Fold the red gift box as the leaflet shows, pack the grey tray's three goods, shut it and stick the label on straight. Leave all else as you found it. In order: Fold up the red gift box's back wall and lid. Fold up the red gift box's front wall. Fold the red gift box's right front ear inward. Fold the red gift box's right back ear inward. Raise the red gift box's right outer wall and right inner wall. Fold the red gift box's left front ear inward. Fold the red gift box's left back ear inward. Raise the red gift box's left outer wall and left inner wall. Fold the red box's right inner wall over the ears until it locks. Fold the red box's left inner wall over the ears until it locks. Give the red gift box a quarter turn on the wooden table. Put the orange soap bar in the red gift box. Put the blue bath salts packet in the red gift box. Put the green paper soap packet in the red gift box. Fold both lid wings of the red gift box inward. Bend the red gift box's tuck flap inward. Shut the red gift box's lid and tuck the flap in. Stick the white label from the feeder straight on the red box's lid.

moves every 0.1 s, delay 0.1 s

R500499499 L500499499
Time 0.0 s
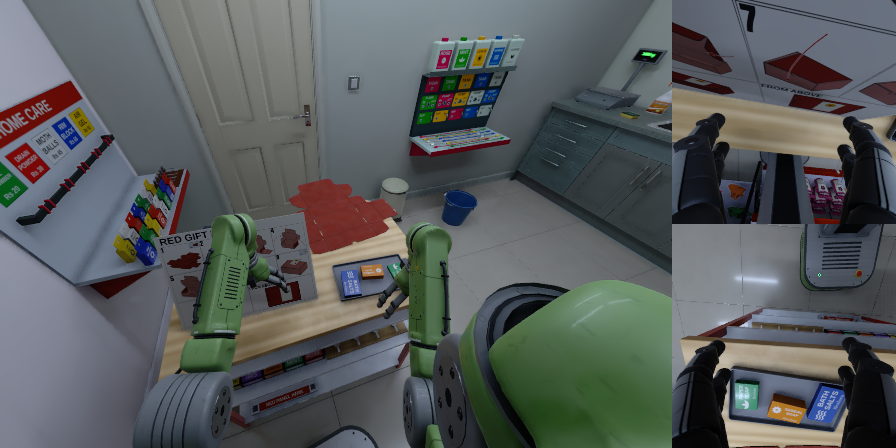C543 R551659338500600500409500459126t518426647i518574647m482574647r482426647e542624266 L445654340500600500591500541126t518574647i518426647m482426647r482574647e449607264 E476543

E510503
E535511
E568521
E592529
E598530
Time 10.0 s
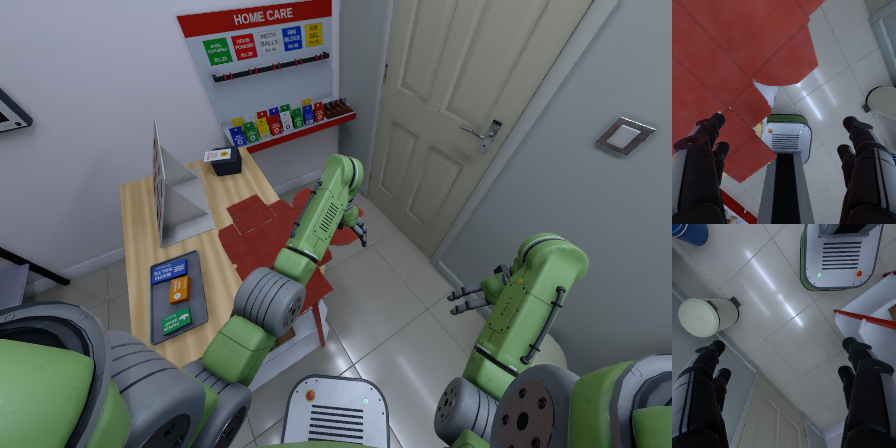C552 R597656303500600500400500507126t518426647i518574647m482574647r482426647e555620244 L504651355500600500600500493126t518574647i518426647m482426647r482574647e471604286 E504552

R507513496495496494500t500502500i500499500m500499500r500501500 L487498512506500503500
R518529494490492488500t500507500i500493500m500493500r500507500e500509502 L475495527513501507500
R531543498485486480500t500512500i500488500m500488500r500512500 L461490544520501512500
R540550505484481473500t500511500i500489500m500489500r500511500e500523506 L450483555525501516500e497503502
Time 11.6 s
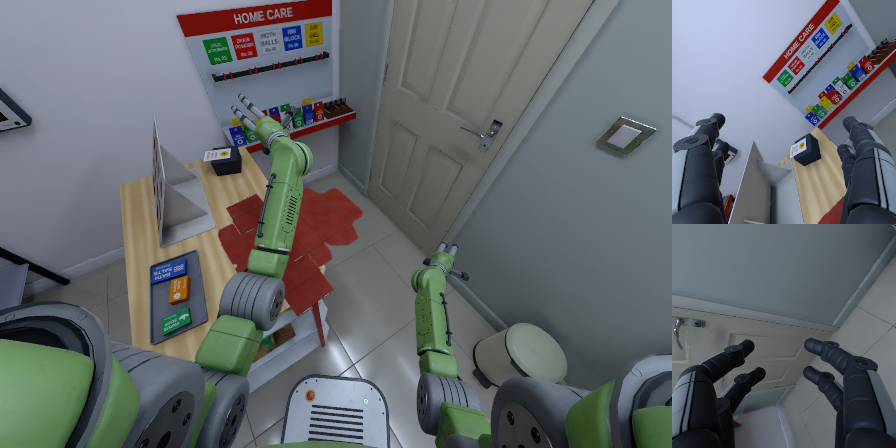C552 R603692366556544570495586449052t518461647i518529647m482529647r482471647e553641250 L445584416454502589558576528126t518574647i518426647m482426647r482574647e461613290 E505552

R421496529516464506500t500512500i500494500m500494500r500506500 L514433494522514536500
R417495520514464507500t500512500 L523445489519515538500
R417491508513464508500t500506499i500488497m500488497r500512497e500486510 L529461486515516539500e492501498
R415489498512463509500t500502500i500499500m500499500r500501500 L533475484511516541500
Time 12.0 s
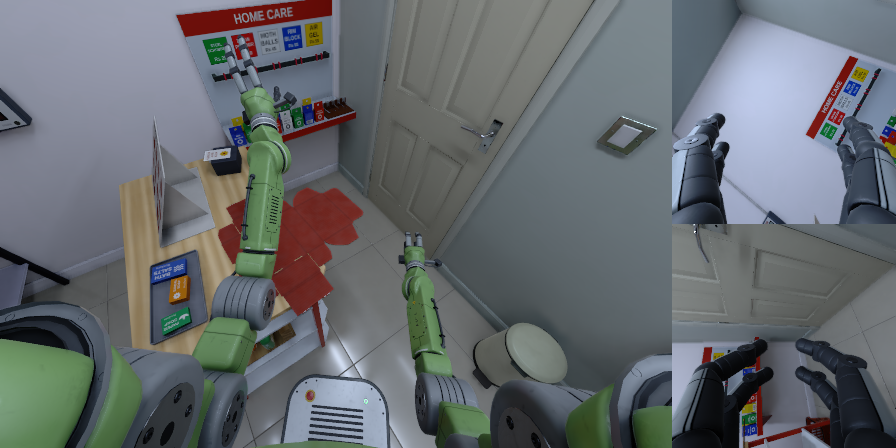C552 R570691380512529595509595470028t518476647i518520647m482520647r482480647e553641251 L451555415483458589523586545126t518574647i518426647m482426647r482574647e456614289 E505552

R417488486511462509500t500503499i500497499m500497499r500503499e501492507 L537488479510517545500e485470482
R419487476510461509500t500502500i500504501m500504501r500496501e500497508 L539504473507518550500e485481484
R423485464508461509500e500498506 L538530478497518552500e486495490
R430484457507461508500 L524547485491514547500e487499495
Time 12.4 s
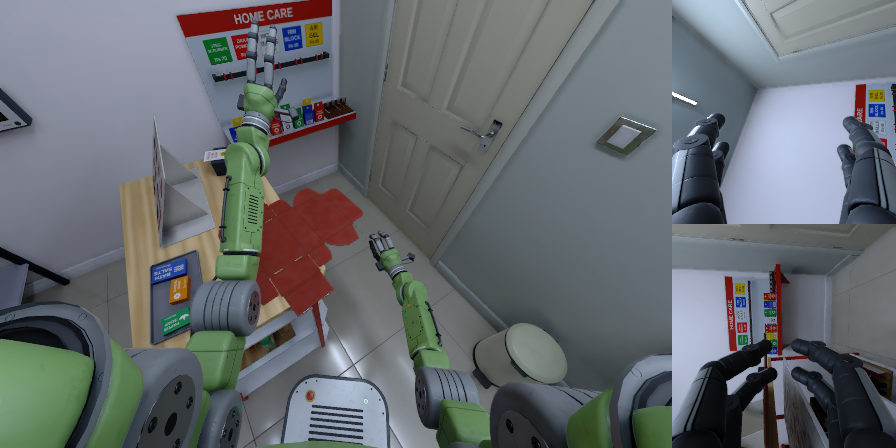C552 R535686376461512591507599490020t518480646i518516646m482516646r482484646e553639253 L465550408526450583486583554126t518574647i518426647m482426647r482574647e451606283 E505552

R445488456505466506500 L508559487488510542500e489505497
R461490462504472504500i500501500m500501500e501500503 L497567486485508541500e489507498
R479494476502483502500e501498506 L483572483482505540500e490503496
R492497489 L471572480480503539500e491502496
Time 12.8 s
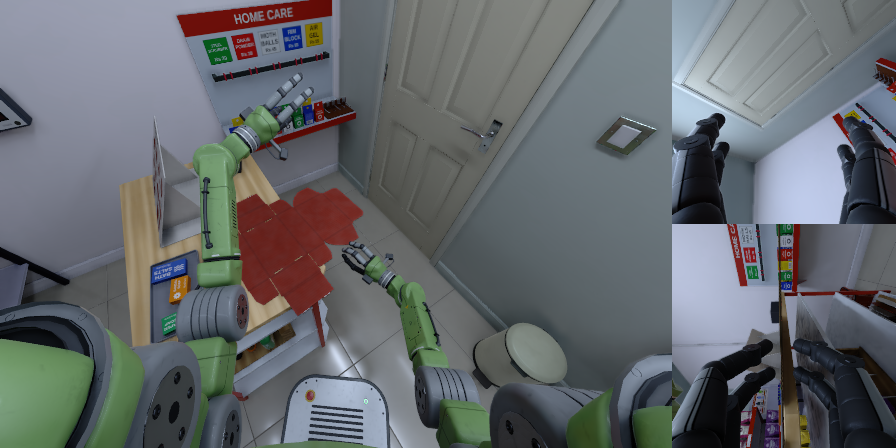C552 R511680359424502564501600499022t518481646i518519646m482519646r482482646e553638254 L472574403558492581445569546126t518574647i518426647m482426647r482574647e447608281 E505552

R499498497 L459571476479501537500e492500495
Re500499502 L451567473478498534500e492504498
L444559469478496531500e493501496
L440553466477495529500e494499496
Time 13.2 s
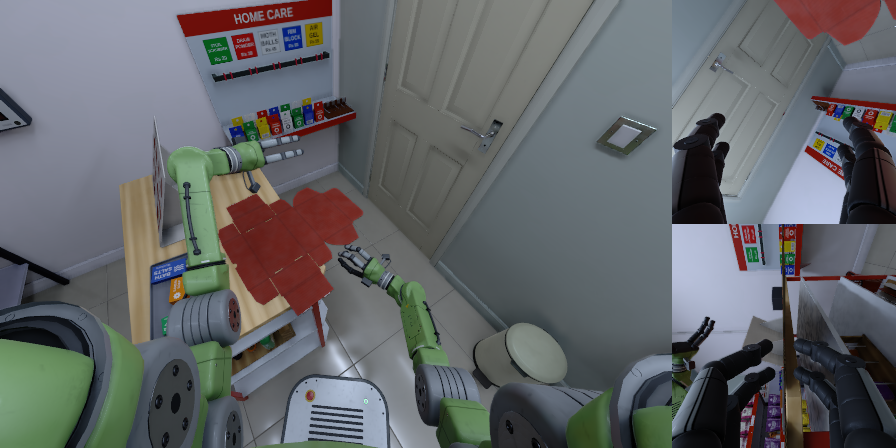C552 R508680357420501560501600500023t518481646i518519646m482519646r482481646e553638255 L456604394550543575416544531126t518574647i518426647m482426647r482574647e444609279 E505552

Re500498502 L437546462477494528500e494501498
L436538460478493527500e495501497
Re500501501 L444528462481493522500e496498497
L456518468485494517500e498497497
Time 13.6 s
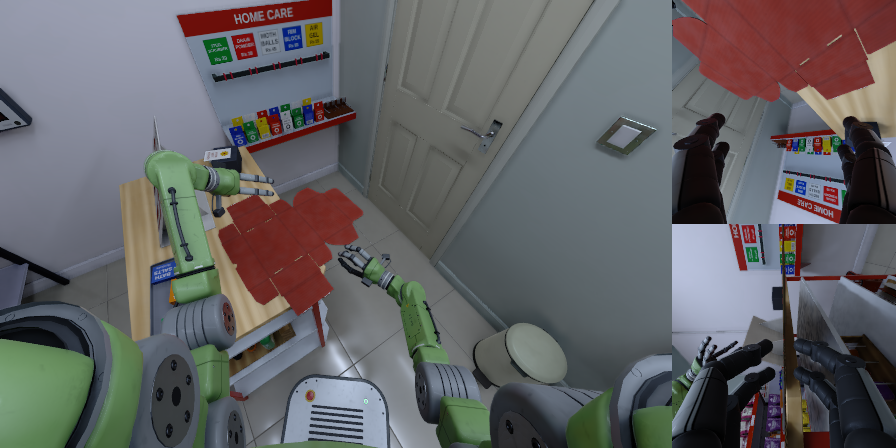C552 R509680357420501560501600500023t518481646i518519646m482519646r482481646e553637255 L430625378520578559402515514126t518574647i518426647m482426647r482574647e442610276 E505552

L475509480491496510500e499498499
L491502492e500498501
L499500498e500499501
L501500499499500501500e500500501
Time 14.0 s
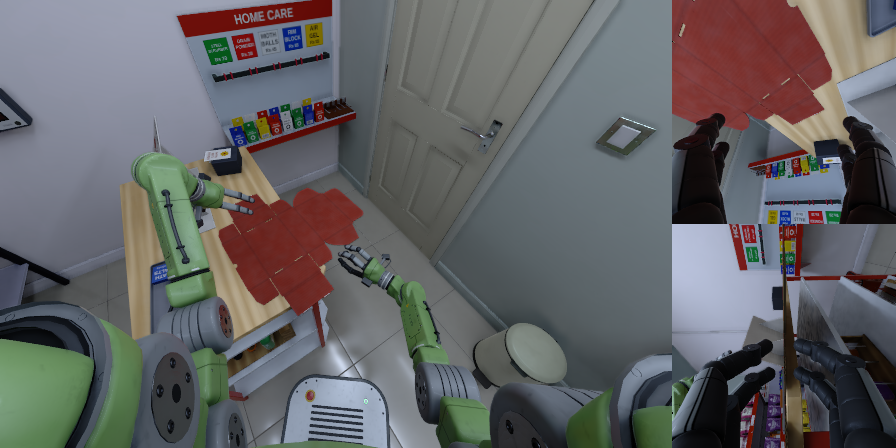C552 R509680357420501560501600500023t518481646i518519646m482519646r482481646e553637255 L418630370505587548400501508126t518574647i518426647m482426647r482574647e441610275 E505552

L500499499e500500501
L500499499e500500501
Le500500500
hold
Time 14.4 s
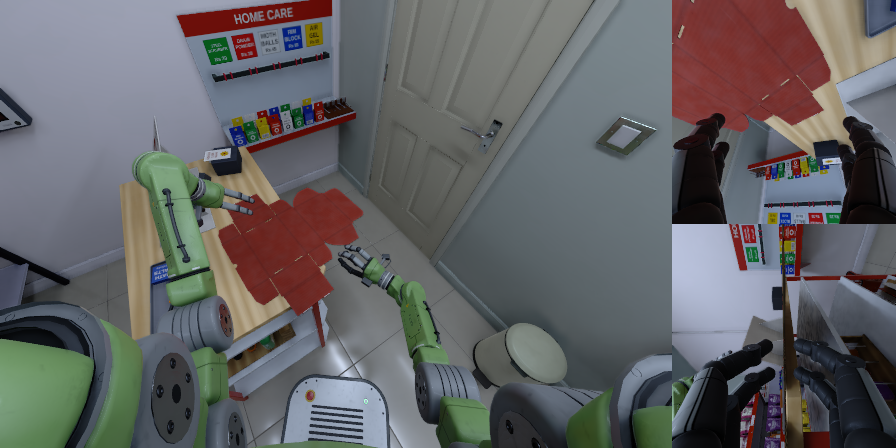C552 R509680357420501560501600500023t518481646i518519646m482519646r482481646e553637255 L418630370504588548400500508126t518574647i518426647m482426647r482574647e441610275 E505552

R500499498 L501499498
R500498498
hold
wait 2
R494500505
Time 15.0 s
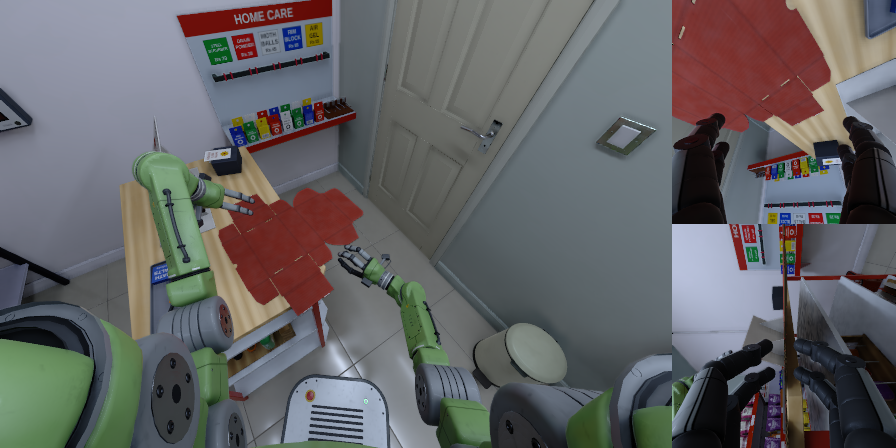C552 R508680356420501560501600500023t518481646i518519646m482519646r482481646e553637255 L418630369504588548400500508126t518574647i518426647m482426647r482574647e441610275 E505552

R486500511
R478500517501500501500
R475499520
R476499518500500500500
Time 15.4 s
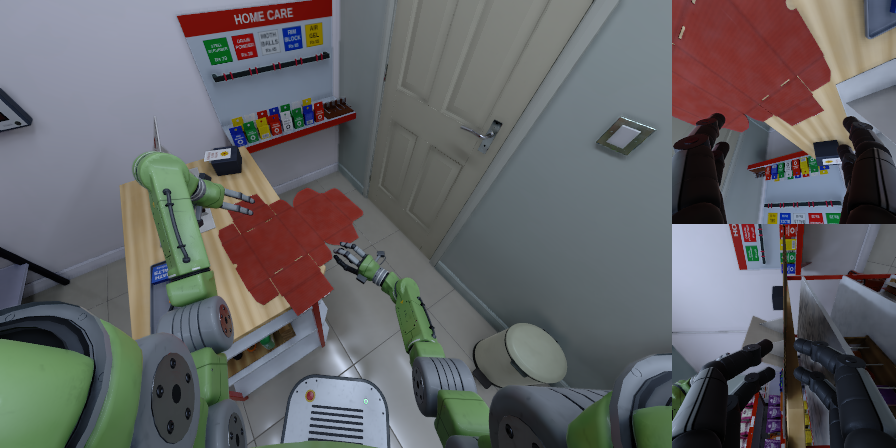C552 R503680361420500560500600500023t518481646i518519646m482519646r482481646e552637259 L418630369504588548400500508126t518574647i518426647m482426647r482574647e441610275 E505552

R479499515
R481499513
R482499512
R486499510
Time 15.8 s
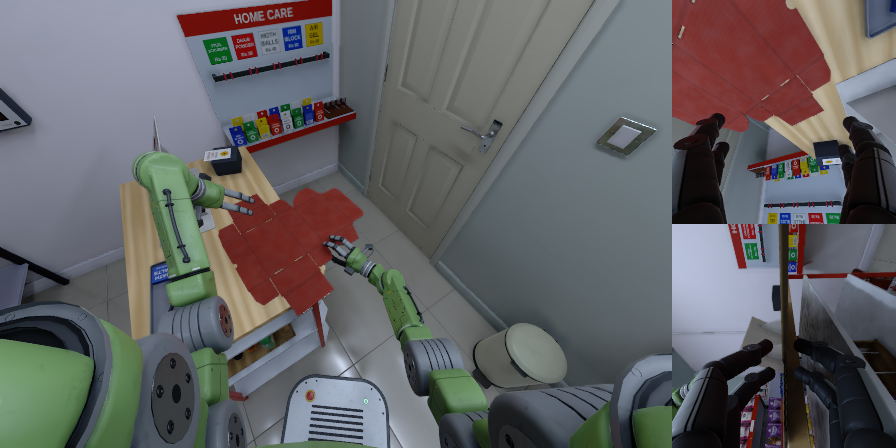C552 R494680368420500559500600500023t518481646i518519646m482519646r482481647e549637267 L418630369504588548400500508126t518574647i518426647m482426647r482574647e441610275 E505552

R490499507
R495499503
hold
hold
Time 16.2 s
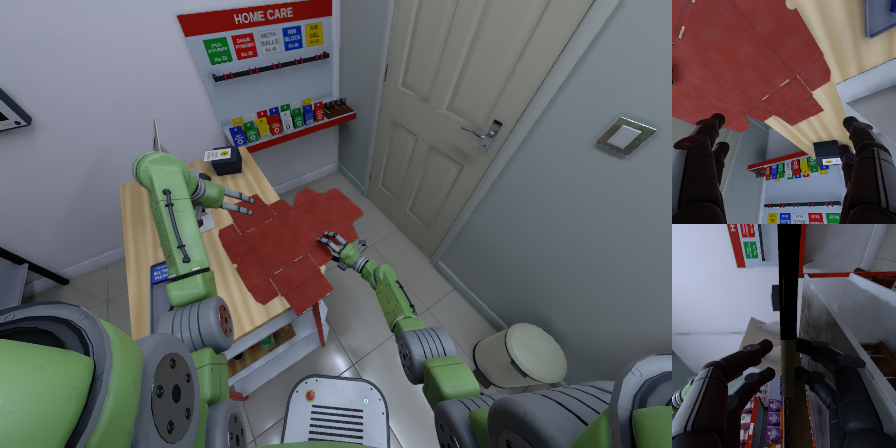C552 R489680371420500559500600500023t518481646i518519646m482519646r482481647e547636271 L418631369504588548400500508126t518574647i518426647m482426647r482574647e441610275 E505552

R501499499
Rt500502500i500498500m500498500r500503500
Rt500504500i500495500m500495500r500505500 L501499499
Rt500504500
Rt500504500i500495500m500495500r500505500
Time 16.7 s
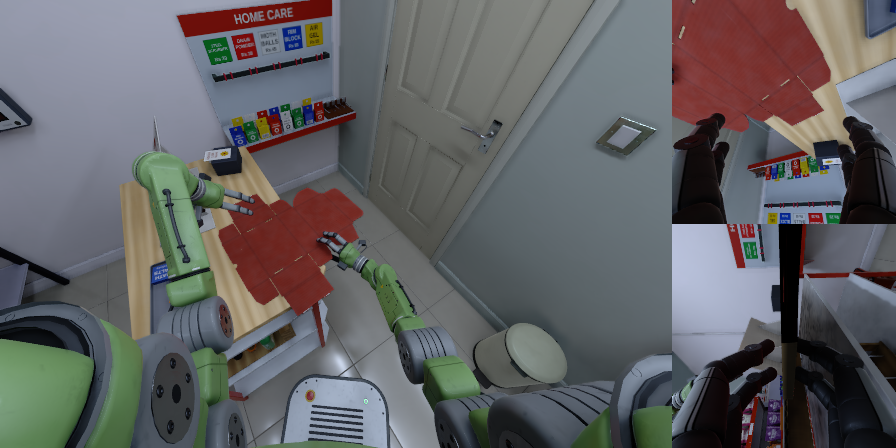C552 R489680371420500560500600500017t518483646i518516647m482516647r482484647e547636271 L418630369504588548400500508126t518574647i518426647m482426647r482574647e441610275 E505552

Rt500504500i500495500m500495500r500505500
Rt500504500i500495500m500495500r500505500
Rt500504500i500495500m500495500r500505500
Rt500504500i500495500m500495500r500505500
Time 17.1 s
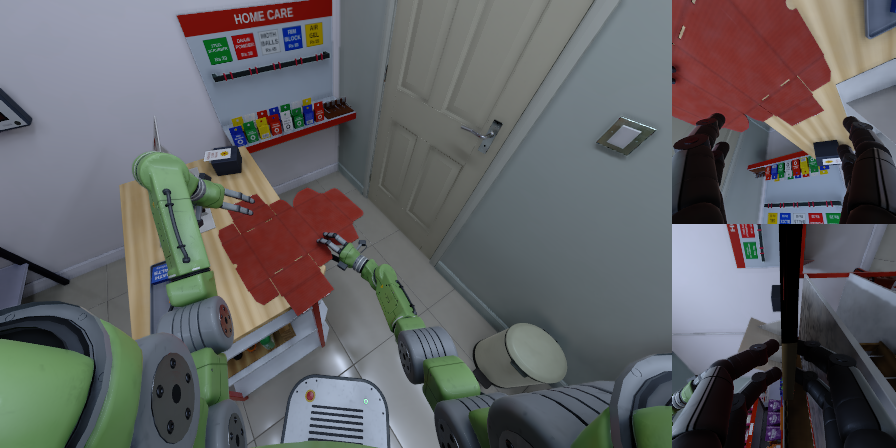C552 R489680371420500560500600500007t518488646i518511647m482511647r482490647e547636271 L418630369504588548400500508126t518574647i518426647m482426647r482574647e441610275 E505552

Rt500504500i500495500m500495500r500505500
Rt500504501i500499500m500499500r500501500
Rt500504500i500500499
Rt500504498i500490496m500491496r500510496
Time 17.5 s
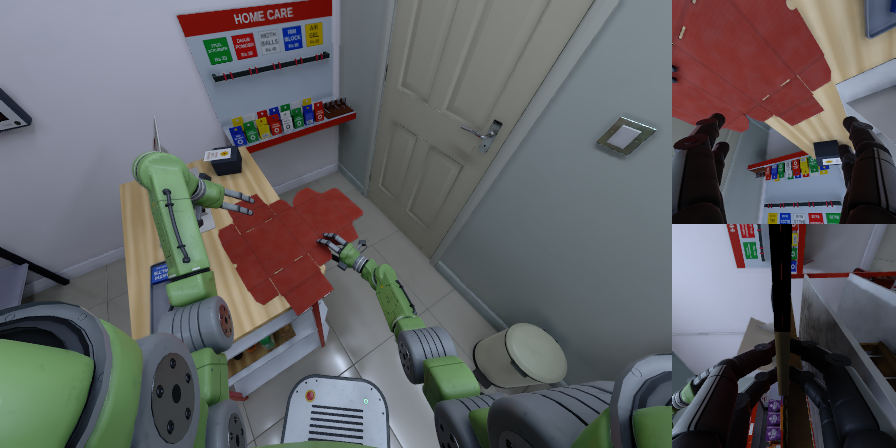C552 R489680371420500560500600500001t518492647i518509648m482509647r482492647e547636271 L418630369504588548400500508126t518574647i518426647m482426647r482574647e441610275 E505552

Rt500513492i500475487m500475487r500524487
Rt500521487i500464477m500464477r500534478
Rt500524485i500463474m500463474r500537474
Ri500464475 L500496498
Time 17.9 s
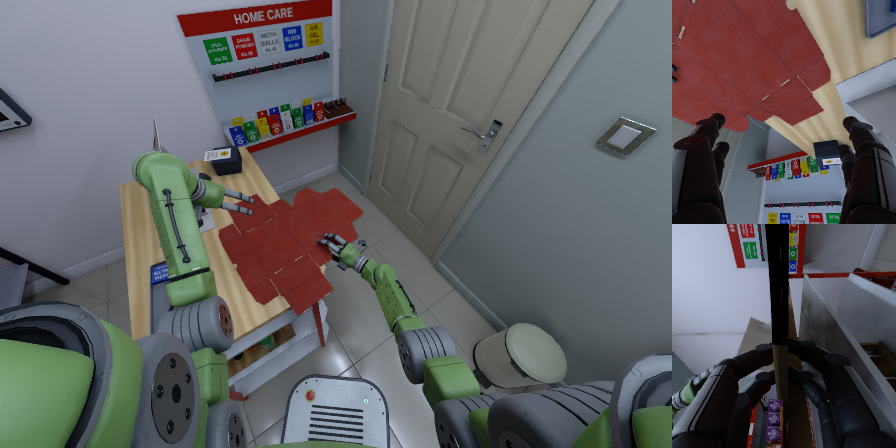C552 R489680371420500559500600500000t518494646i518507646m482506646r482494647e547636271 L418630369504588548400500508126t518574647i518426647m482426647r482574647e441610275 E505552

Rm500464475e500499501 L499479498501500499500e496498508
R500498499501500499500 L497462496502500497500e491492512
R500494498504500495500 L488455491505500493500e485492510
R499489497509500489500e500499496 L480457486507500488500e479490503
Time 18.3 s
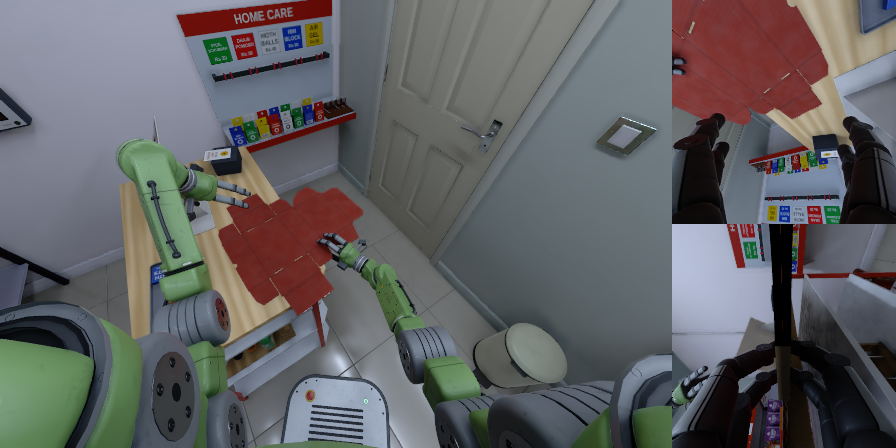C552 R489680371420500559501600501000t518494646i518507646m482506646r482494646e547635271 L417620368506587550400503508126t518574647i518426647m482426647r482574647e439608277 E505552

R498483496514500483500e501501481 L475460483509500485500e475491498
R496479495518500478500 L475463483510500485500
R494478494520500476500 L484476488507500490500
R493479493520500476500
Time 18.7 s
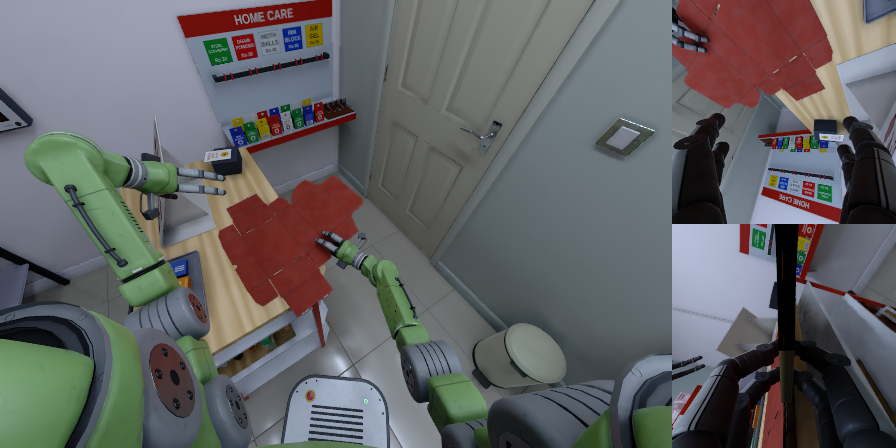C552 R488674370421509560527594521000t518495645i518507646m482505646r482493647e548636264 L407605363522577560403522509126t518574647i518426647m482426647r482574647e431605277 E504552

R493482492519500476500 L501499500
R491483492520500475500t500521486m500466476
R489485490520500475500
R487486488520500475500 L501499498
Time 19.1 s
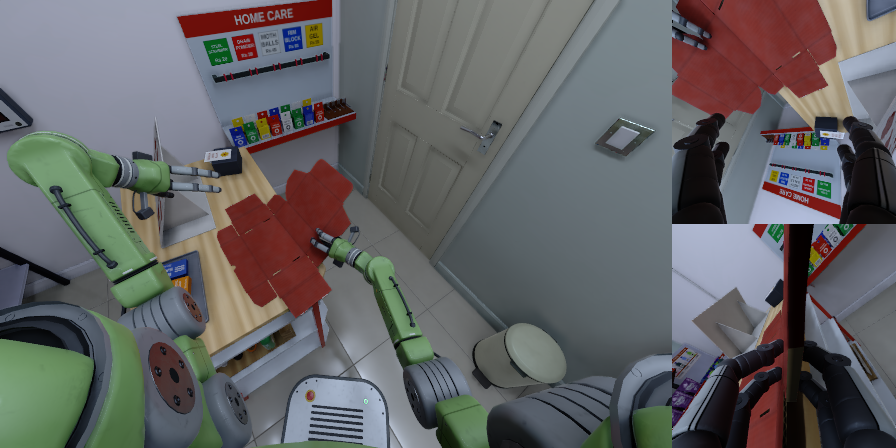C552 R484667368426519564556571544000t518495645i518508646m482505646r482492647e548634256 L406604363524576561403523509126t518574647i518426647m482426647r482574647e429604276 E504552

R486488487521499475500
R486490487521499476500
R485493487520500476500
R485494486520500475500
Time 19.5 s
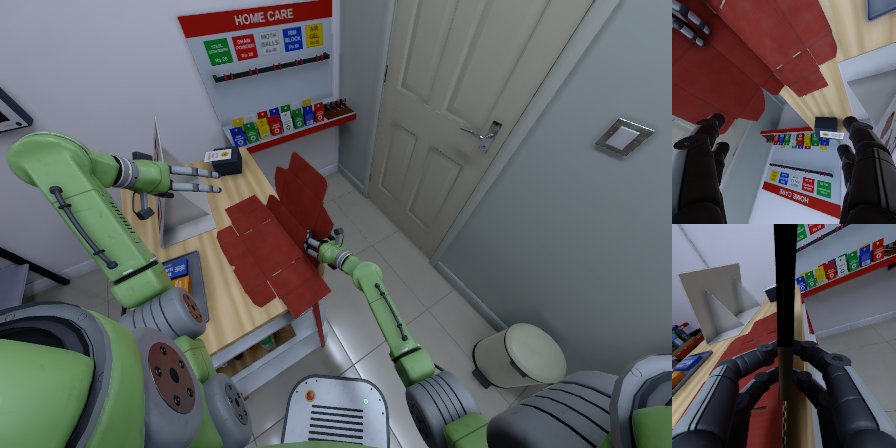C552 R479662363433524570574533559000t518495645i518508646m482505646r482492647e548632249 L407604362524576561403523509126t518574647i518426647m482426647r482574647e429604276 E505552

R484497486520500475500
R484499486519500476500
R487500488517500479500
R489501490514499483500
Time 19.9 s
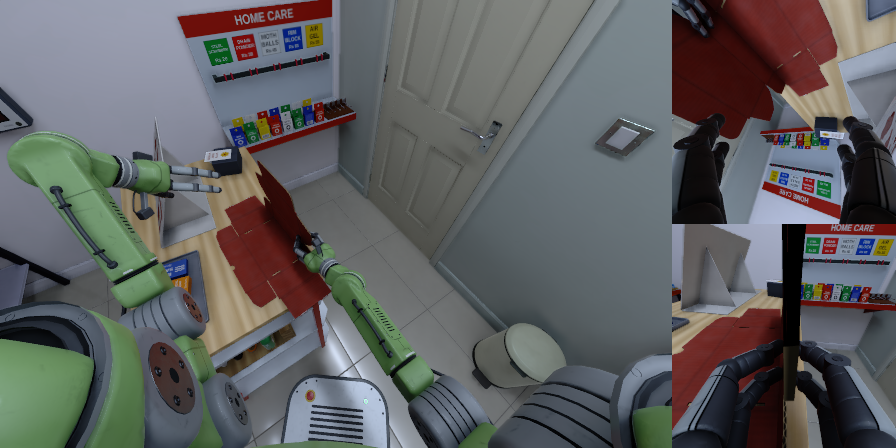C552 R472661358442526577578490562000t518495645i518507646m482505646r482492647e548627246 L407604363524576561403523509126t518574647i518426647m482426647r482574647e429604276 E505552

R490501490513499485500
R489503490514499484500e490474509
R489506489515500481500e492494503
R489510488516500479500e492505502
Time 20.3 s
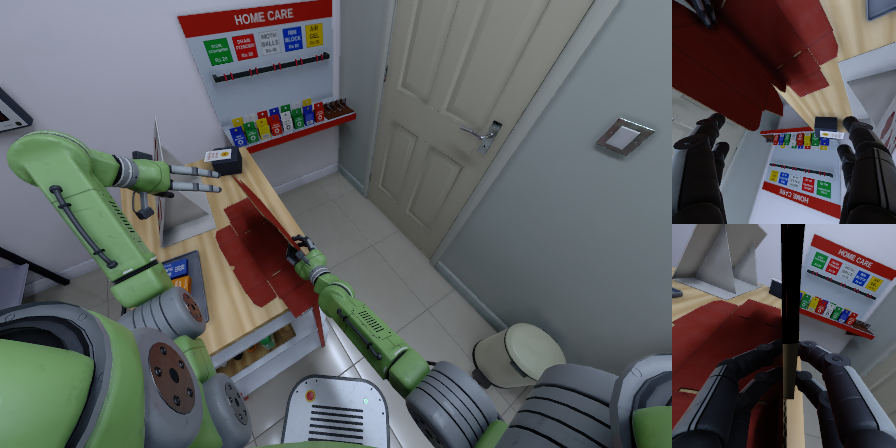C552 R467662355447523582572461557000t518495645i518507646m482505646r482493647e544612249 L407604363524576561403523509126t518574647i518426647m482426647r482574647e429604276 E505552

R488511488518500477500e491506504
R490512489517500478500
R494509492512500484500
R498506496507499491500
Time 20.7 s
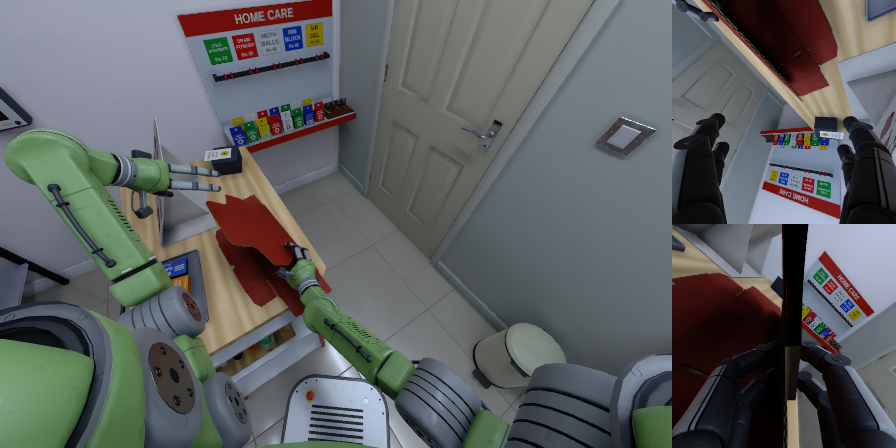C552 R463665351454518587556430544000t518495645i518507646m482505646r482493647e540613251 L407603363524576561403523509126t518574647i518426647m482426647r482574647e430603277 E505552

R499503498505499494500
R502501500500500499500
R508496504492500511500t500521487m500467477r500538473
R513491508484499521500
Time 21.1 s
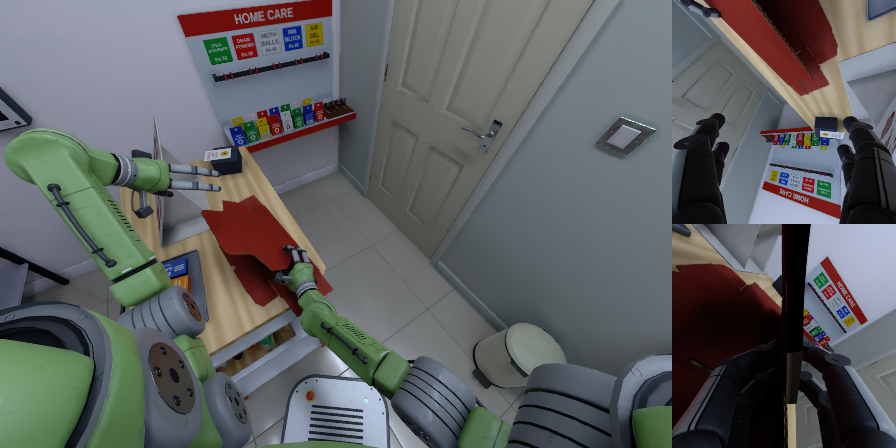C552 R462666351455518587554427542000t519495645i518507646m482505646r482493647e539614251 L407603363524576561403523509126t518574647i518426647m482426647r482574647e429603277 E504552

R517490511480499525500
R518491512479500525500
R519493512480500525500
R519495512480500525500e509514497
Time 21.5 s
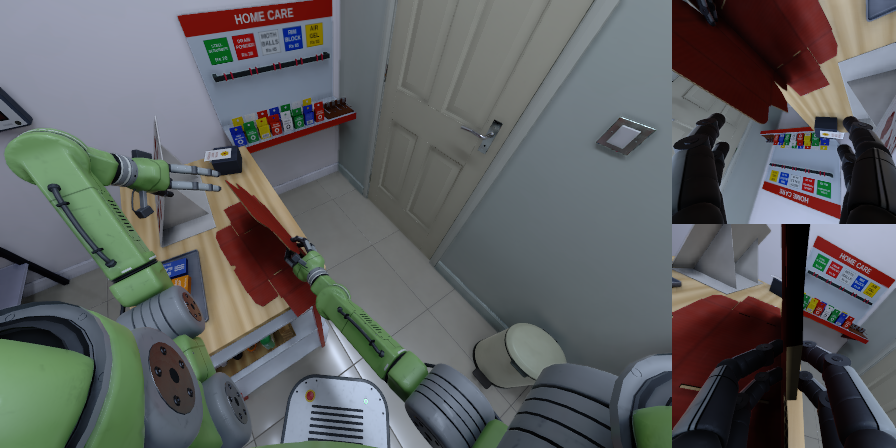C552 R468662355447524581573464558000t519495645i518507646m482505646r482493646e544615249 L407603363524576561403523509126t518574647i518426647m482426647r482574647e429603277 E505552

R519497512480500525500
R519499512480500526500
R520501513480500526500
R518502512482500524500
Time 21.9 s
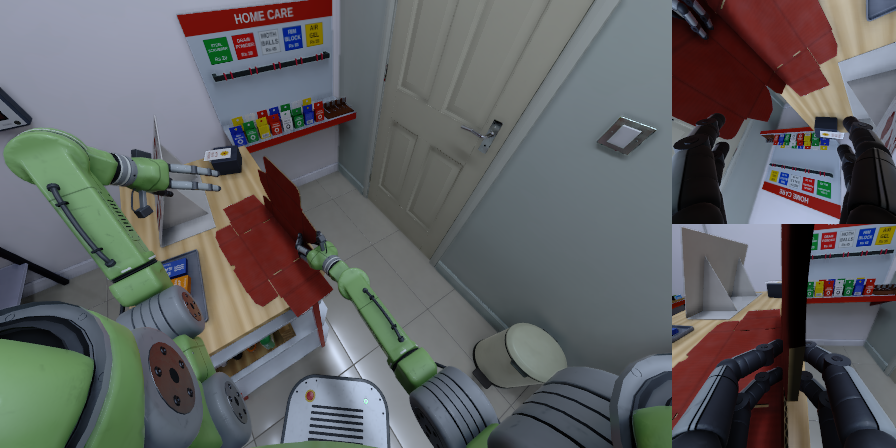C552 R475661360438526574578510562000t519495645i518507646m482505646r482493646e547618249 L407603363524576561403523509126t518574647i518426647m482426647r482574647e429603277 E505552

R515502509485500519500
R511500507490500513500
R506499503496500507500
R502499500
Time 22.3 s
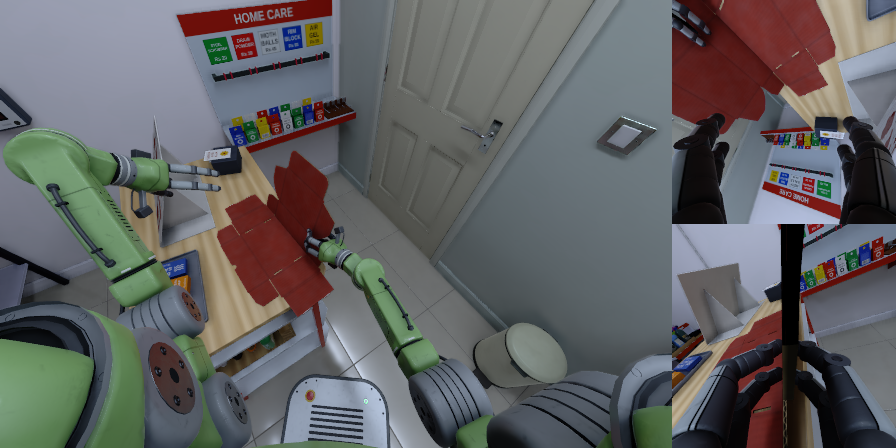C552 R480662364432524569572540557000t519494645i518507646m482506646r482493646e547620252 L407603362524576561403523509126t518574647i518426647m482426647r482574647e429603276 E505552

hold
hold
R501490499500500501500
R501480499499500501500
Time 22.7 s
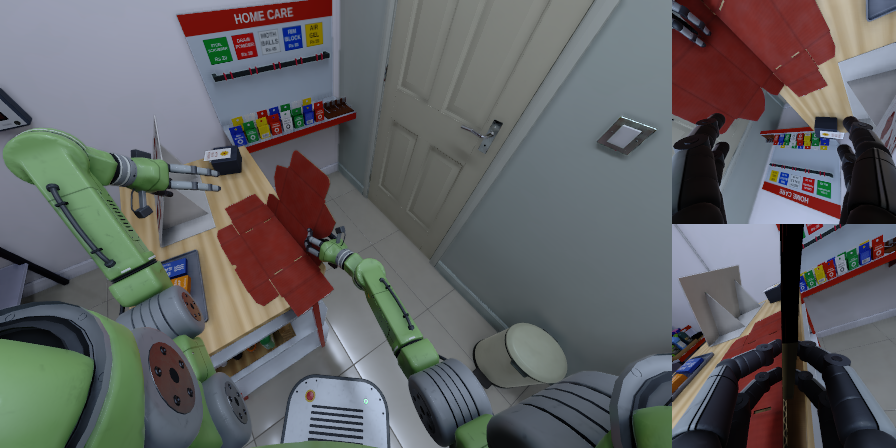C552 R480662364432523569571541557000t519494645i518507646m482506646r482493646e547620253 L407603362524576561403523509126t518574647i518426647m482426647r482574647e429603277 E505552

R502469500498500502500e502488497
R502463500498500503500e502491495
R503459500498499504500e502492495
R503458500498499504500e502493496
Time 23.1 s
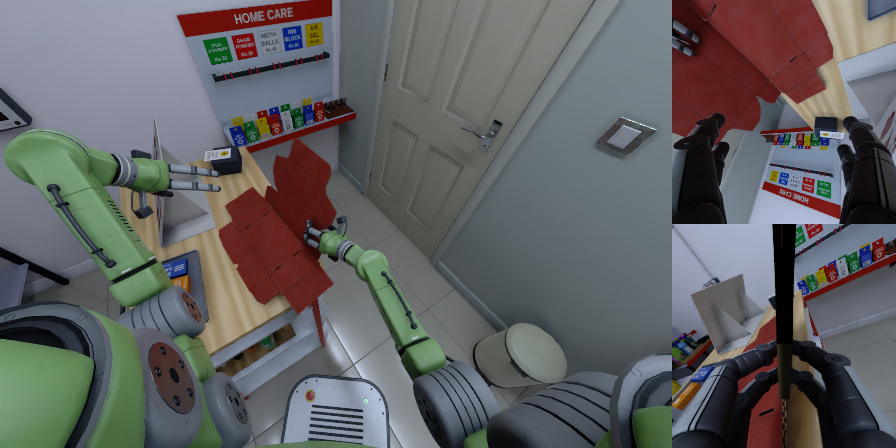C552 R480649364431523568570544556000t519494645i518506646m482506646r482493646e548616251 L407604362524576561403523509126t518574647i518426647m482426647r482574647e429604276 E505552

R502458500498500503500e501494497
R502459500498500503500e501495498
R502459500498500503500e501497500
R503459500498500504500e500499501
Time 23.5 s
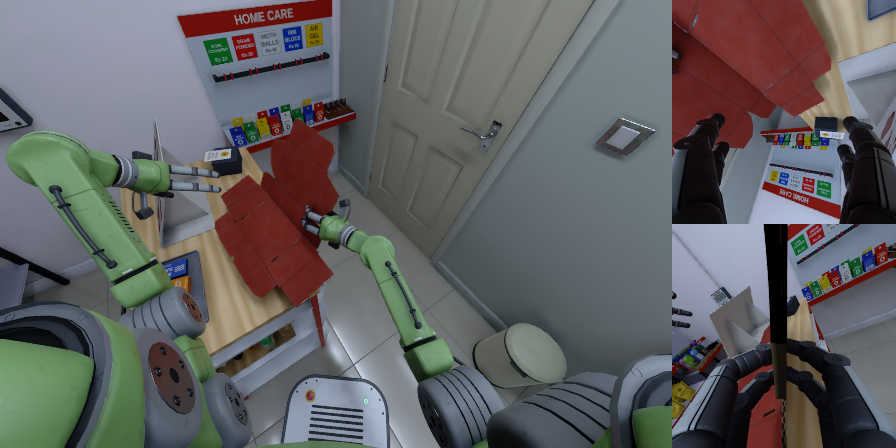C552 R481632365429523567568549555000t519494645i518506646m482506646r482494646e548614249 L407604363524576561403523509126t518574647i518426647m482426647r482574647e429604276 E505552

R503458500498500504500e500500503
R503457500498499504500e499500506
R503457500498497503500
R505455500498495503500
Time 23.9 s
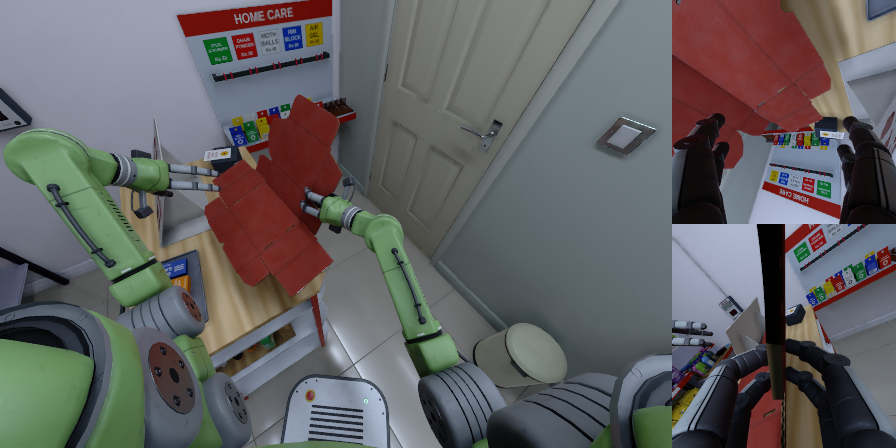C552 R482615365428522566565554554000t519494645i518506646m482506646r482494646e548612250 L407603363524576561403523509126t518574647i518426647m482426647r482574647e429603277 E505552

R509453499499490502500
R512456499500485501500
R518472498500480500500
R523488496500476500500
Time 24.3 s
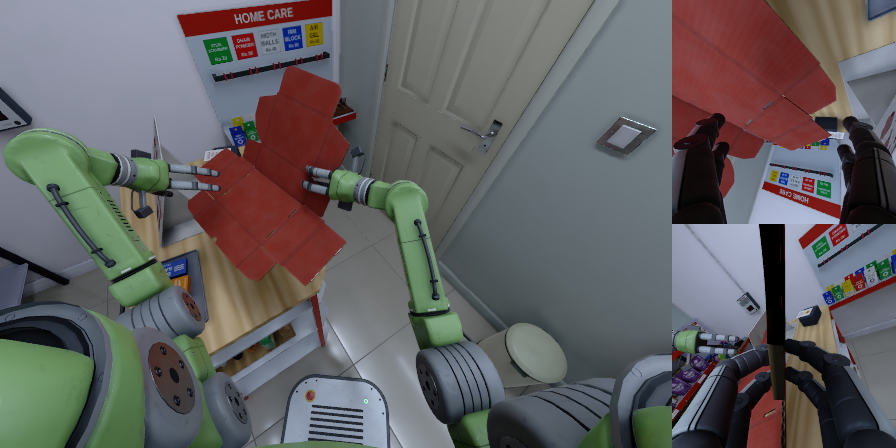C552 R485597365418521553555556563000t519494645i518506646m482506646r482493646e548610258 L407603363524576561403523509126t518574647i518426647m482426647r482574647e429603277 E505552

R529498494500474500500
R533499493500474501500
R538499491500474501500
R540499490500475501500
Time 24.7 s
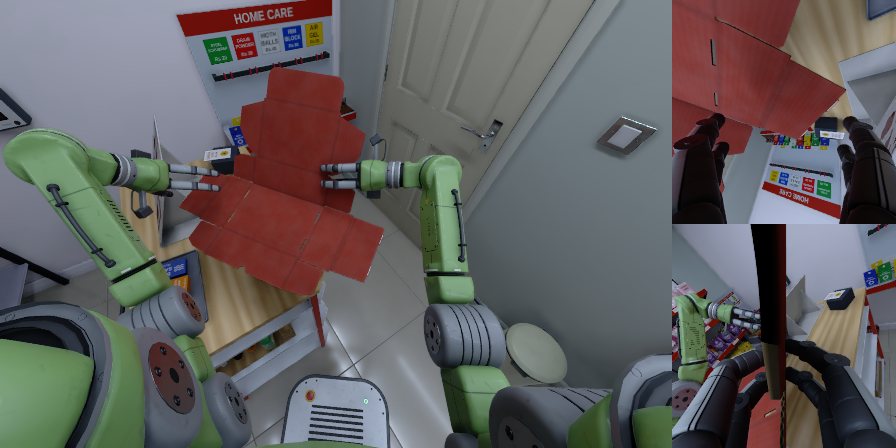C552 R496595362405522520529556578000t519494645i518506646m482506646r482494646e552604273 L407603362524576561403523509126t518574647i518426647m482426647r482574647e429603276 E505552

R537500491500479500500
R529500493500484500500
R517500495500491500500
R506499497500496501500
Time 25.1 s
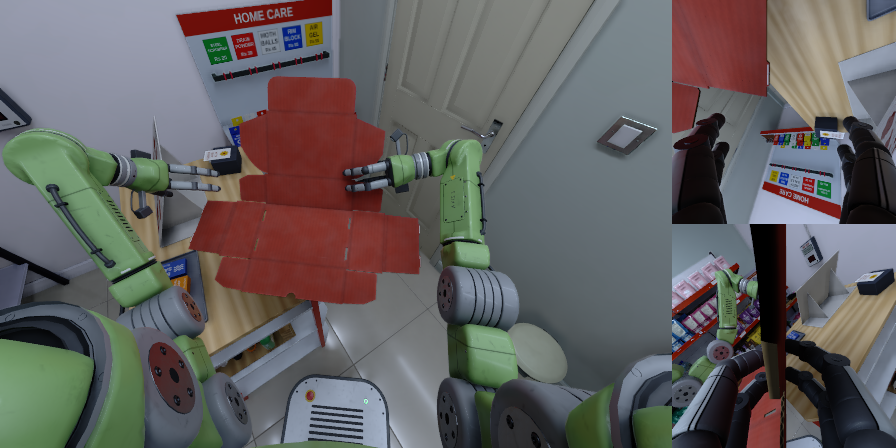C552 R510595358403522494508555583000t519494645i518506646m482506646r482494646e559597286 L407603362524576561403523509126t518574647i518426647m482426647r482574647e429603276 E505552

hold
hold
hold
hold
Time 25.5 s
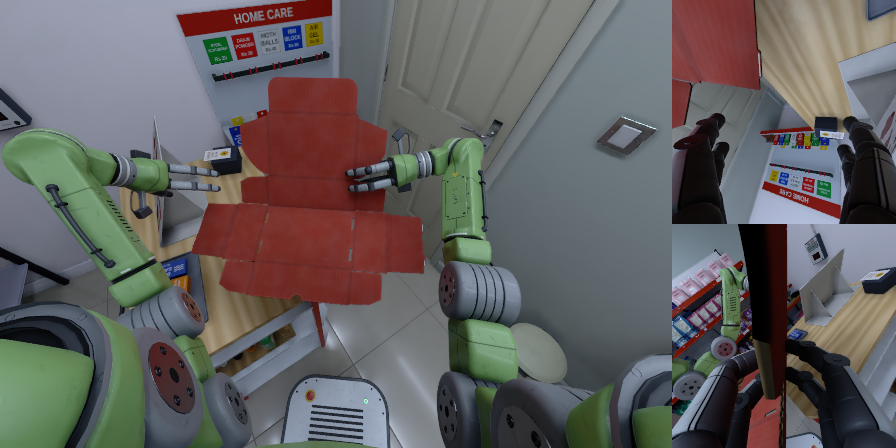C552 R510595358403521493506555583000t519494645i518506646m482506646r482494646e560596287 L407603362524576561403523509126t518574647i518426647m482426647r482574647e429603276 E505552

R501500499
R501501499
hold
hold
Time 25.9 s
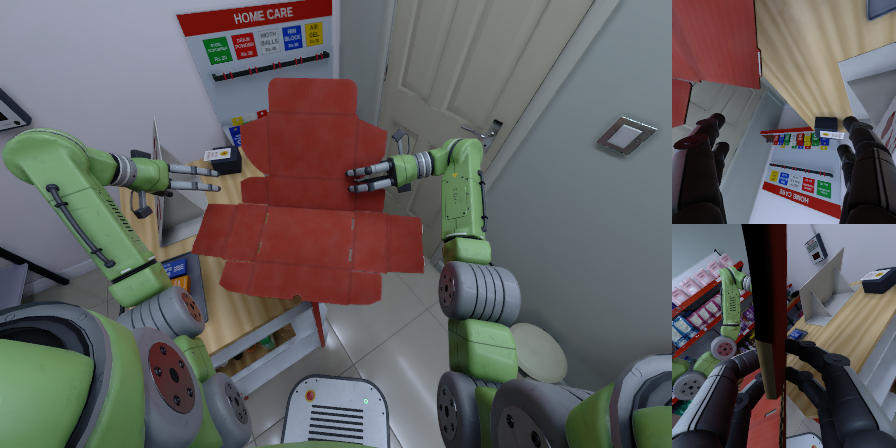C552 R510596358403521493506555583000t519494645i518506646m482506646r482494646e559596287 L407603362524576561403523509126t518574647i518426647m482426647r482574647e429603276 E505552

hold
B501498502
R501499498 B502493508
B504486517
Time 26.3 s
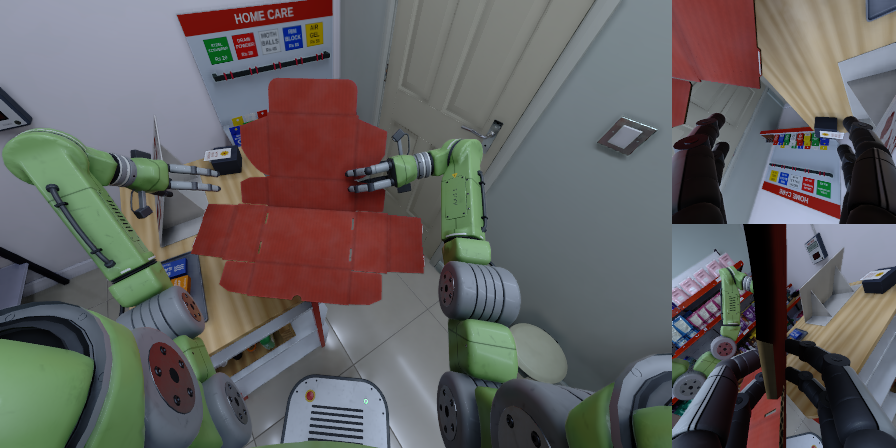C552 R511596358403521493506555583000t519494645i518506646m482506646r482494646e560596287 L407603362524576561403523509126t518574647i518426647m482426647r482574647e429603276 E505552

B507478526
L504498499500500500500 B510471535
B513463543
Rt500523486i500465476m500466476r500538473 B516457551
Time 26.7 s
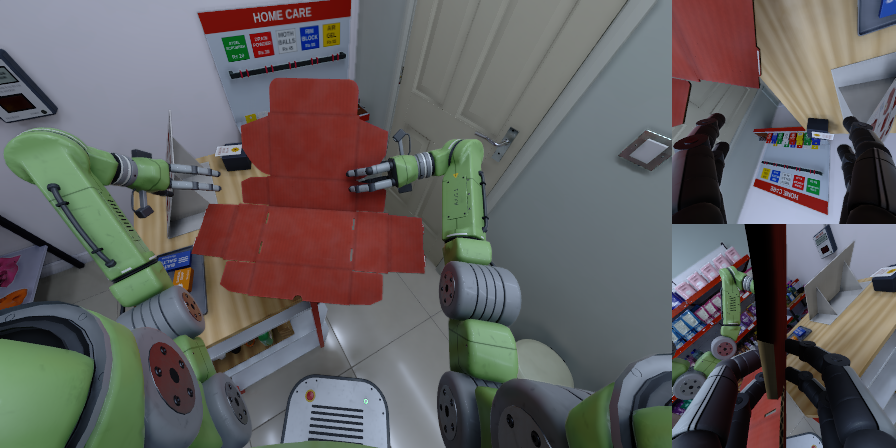C552 R511596358403521493506555583000t519494645i518506646m482506646r482494646e560596286 L407603363524576561403523509126t518574647i518426647m482426647r482574647e429603277 E505552

B518452558
B520447564
B522442570
B524438575
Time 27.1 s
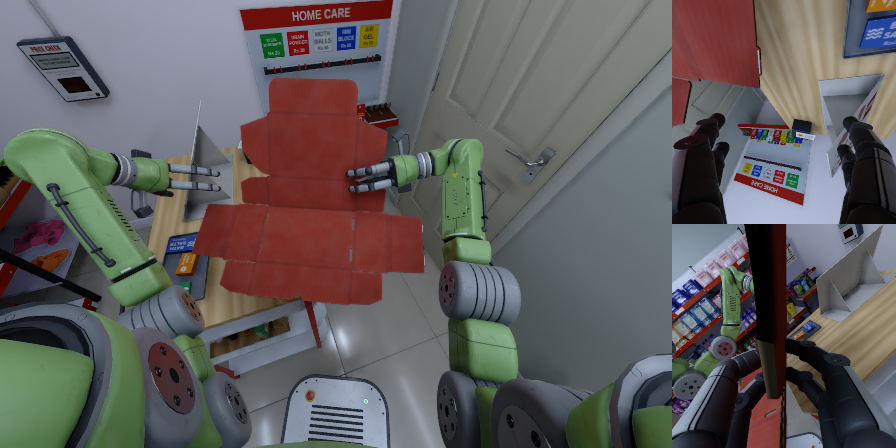C552 R511596358403521493506555583000t519494645i518506646m482506646r482494646e558596286 L407603363524576561403523509126t518574647i518426647m482426647r482574647e428603278 E505552

B525435579
B527432582
B527432583
B528431585
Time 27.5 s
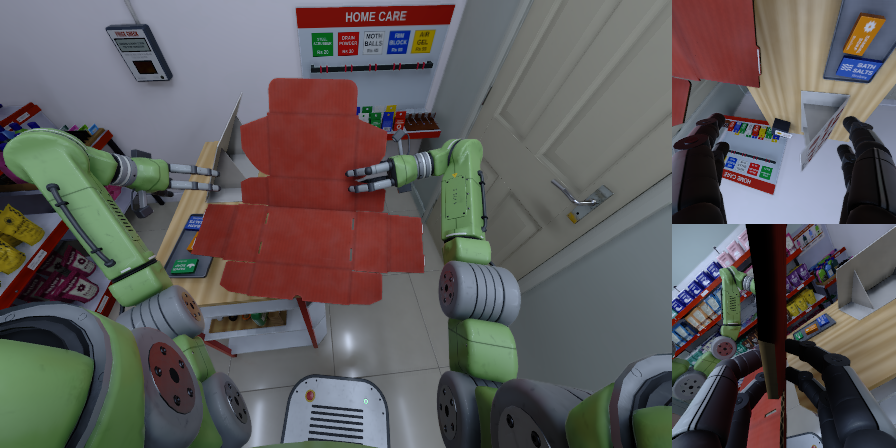C552 R511596358403521493506555583000t519494645i518506646m482506646r482494646e558596286 L407603363524576561403523509126t518574647i518426647m482426647r482574647e427603278 E505552

B527431584
B527431583
B526434580
B526436578
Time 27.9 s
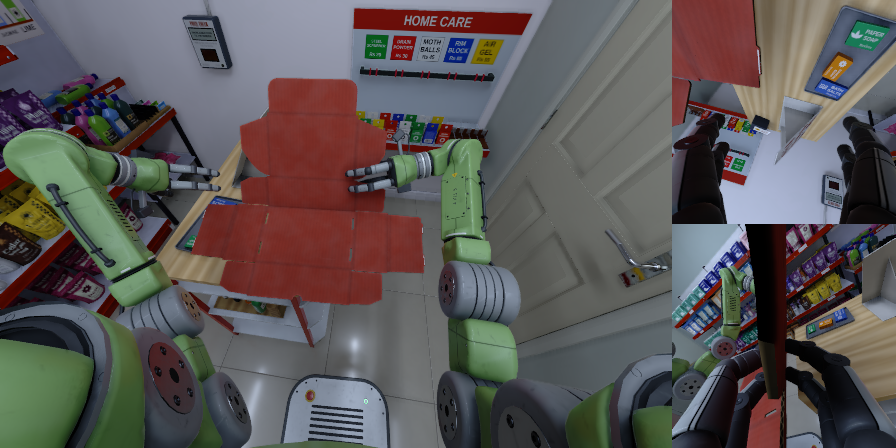C552 R510596358403521493506555583000t519494645i518506646m482506646r482494646e557596285 L406603363524576561403523509126t518574647i518426647m482426647r482574647e427603278 E504552

B524439574
B521444567
B519449562
B517454555
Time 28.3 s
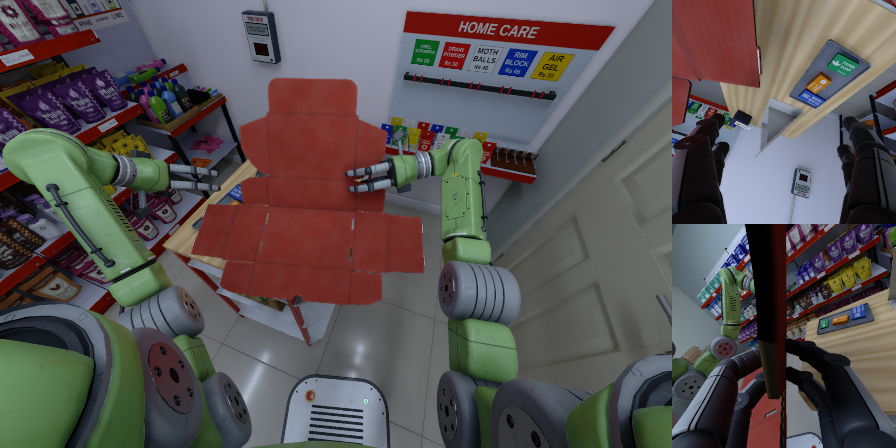C552 R510596358403521493506556583000t519494645i518506646m482506646r482494646e557596286 L406603362524576561403523509126t518574647i518426647m482426647r482574647e426603277 E504552

B514460548
B512467540
B509474532
B506481523
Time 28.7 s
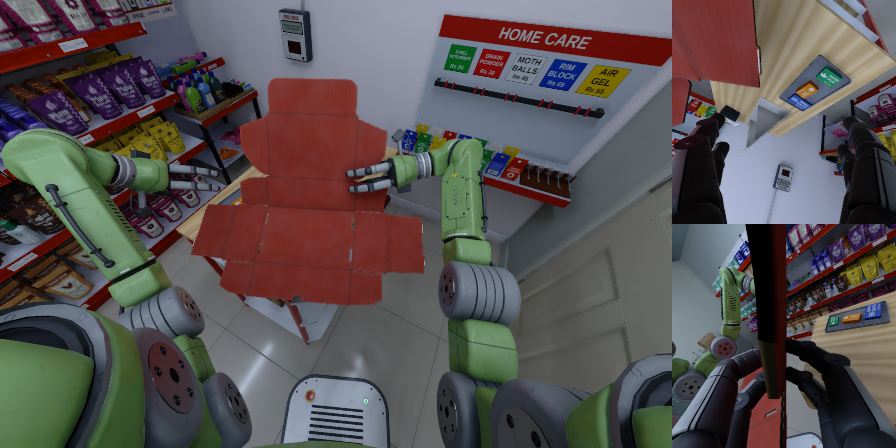C552 R510596358403521493506555583000t519494645i518506646m482506646r482494646e558596286 L406603362524576561403523509126t518574647i518426647m482426647r482574647e427603277 E504552

B503488514
B502495506
B502495506
B504489512
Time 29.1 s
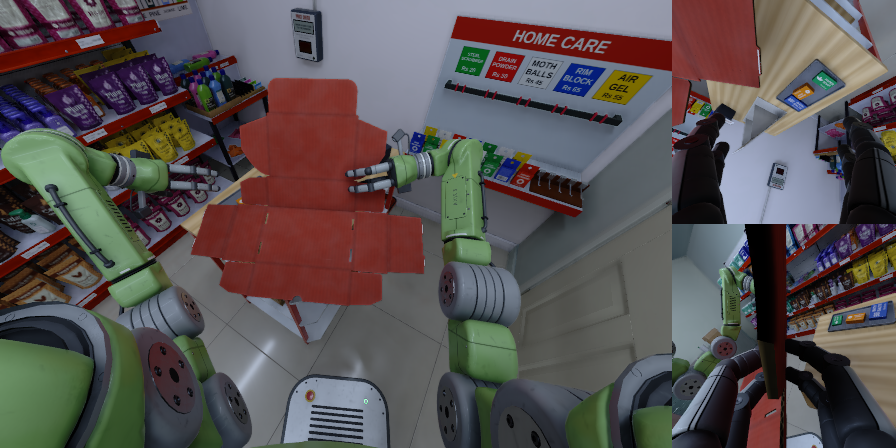C552 R510596358403521493506555583000t519494645i518506646m482506646r482494646e559596287 L406603362524576561403523509126t518574647i518426647m482426647r482574647e428603276 E504552

B507480522
B510473531
R507500500499500501500 B513466539
B515459546
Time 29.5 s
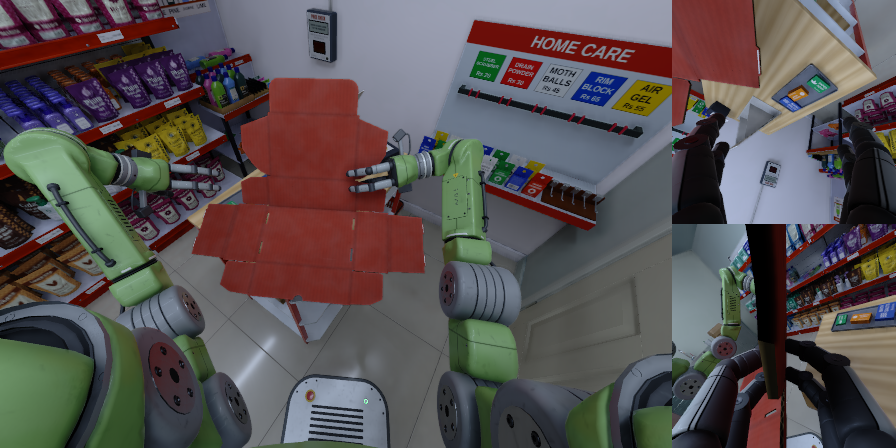C552 R511596358403522493506555583000t519494645i518506646m482506646r482494646e560596286 L407603363524576561403523509126t518574647i518426647m482426647r482574647e430603277 E505552

B518453553
B520448560
B523444566
B524440570
